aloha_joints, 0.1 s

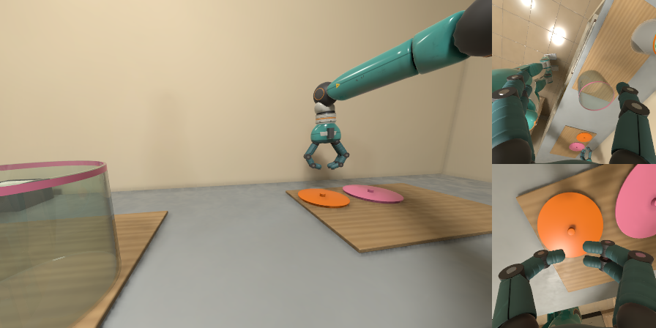R joints 92 86 -94 66 -73 82 -55, 469 -574 974, -5 -5 -100, -62 -78 7, 24, tips 0 -21 130, 12 20 131, -12 20 131. L joints 133 79 -83 94 -55 112 44, 387 268 1271, 1 0 -100, 100 -8 1, 126, tips 0 75 145, 12 -74 147, -12 -74 147. Torso joints 476. Base. Head -35 10. Camera 184 -54 1086, 81 -56 -18, -57 -82 0
[2.324, 1.381, -1.449, 1.635, -0.968, 1.959, 0.770, 1.00, 0.000, 0.075, 0.145, 0.012, -0.074, 0.147, -0.012, -0.074, 0.147, 1.612, 1.509, -1.649, 1.145, -1.281, 1.437, -0.961, 0.19, 0.000, -0.021, 0.130, 0.012, 0.020, 0.131, -0.012, 0.020, 0.131, 0.476, 0.000, 0.000, 0.000, -0.611, 0.176]

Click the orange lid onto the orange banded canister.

[2.325, 1.380, -1.449, 1.635, -0.968, 1.959, 0.771, 1.00, 0.000, 0.075, 0.145, 0.012, -0.074, 0.147, -0.012, -0.074, 0.147, 1.605, 1.508, -1.649, 1.145, -1.280, 1.430, -0.962, 0.19, 0.000, -0.021, 0.130, 0.012, 0.020, 0.131, -0.012, 0.020, 0.131, 0.476, 0.000, 0.000, 0.000, -0.611, 0.176]
